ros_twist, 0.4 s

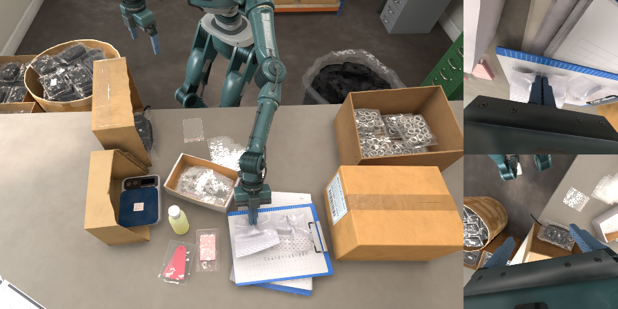R 413 57 317, 0 0 -100, 0 100 0, 110. L 559 682 42, 37 41 -83, -75 66 0, 2. Camera 835 827 928, -40 -35 -85, -67 74 1

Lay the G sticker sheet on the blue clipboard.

right_twist: {linear: {x: 0.000, y: 0.000, z: 0.000}, angular: {x: 0.00, y: 0.00, z: 0.00}}
right_gripper: {position: 0.110}
left_twist: {linear: {x: 0.001, y: 0.000, z: -0.003}, angular: {x: 0.00, y: 0.00, z: 0.00}}
left_gripper: {position: 0.002}
